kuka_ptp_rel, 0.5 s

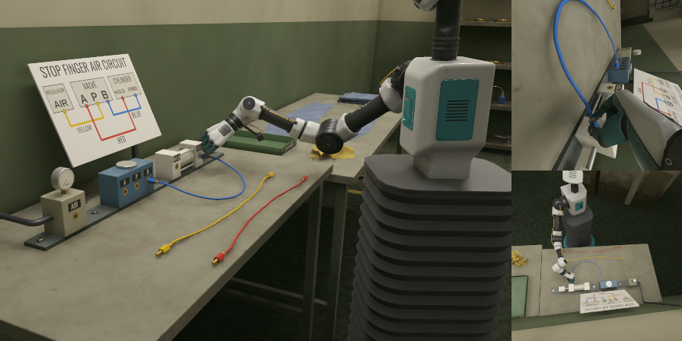R joints 40 28 73 52 -67 -92, 662 -406 60, 62 -28 -74, 38 92 -3, 2, tips 17 35 123, 16 59 125, 7 45 63, -10 42 56, -22 41 51. Torso joints 332. Base. Camera 509 1259 557, -2 -95 -31, -100 1 3

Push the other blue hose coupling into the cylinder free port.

PTP_REL {A1 2.90, A2 -0.47, A3 -4.40, A4 -0.08, A5 -0.10, A6 -1.28}
GRIP(0.0)
